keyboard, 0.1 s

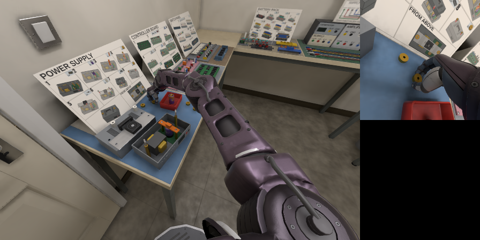R -143 468 597, 0 100 0, -74 0 67, 18, tips 13 23 104, 20 54 105, 5 54 105, -8 34 55, -18 33 50. Base. Head -31 46. Camera 482, 0 72 70, 100 0 0

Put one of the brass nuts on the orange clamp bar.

> r8 s1 q1 x16 thumb 0 2 0 index 0 -1 0 middle 0 -2 0 little 0 0 -1
